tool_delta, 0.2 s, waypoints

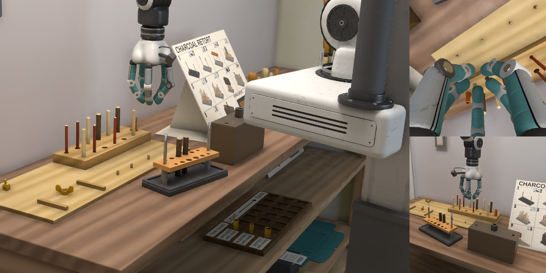R -113 414 1679, 1 100 0, -92 1 39, 24, tips 0 -20 147, 19 -6 147, 12 16 147, -11 16 147, -19 -6 146. Base. Camera 580, 2 29 96, 100 -6 0

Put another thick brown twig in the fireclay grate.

R471546495499500498501t500500500i500500500m501500500r500499500l500500500 B499499500
